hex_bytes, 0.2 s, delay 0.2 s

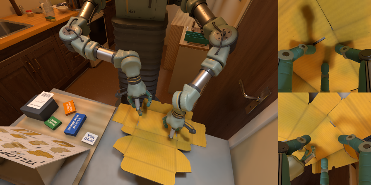R 22 524 401, 21 95 -24, 7 23 97, 66, tips 0 -41 146, 35 21 147, -35 20 147. L 187 634 339, -1 100 -1, -33 -1 -95, 45, tips 0 33 144, 26 -15 144, -26 -14 144. Base. Camera 649, 2 72 70, 100 -3 0

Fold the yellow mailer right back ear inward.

90778B8619388286897988007EE80080E80D8007EF80C800800800800800800800967800800800800800800800800800800800800
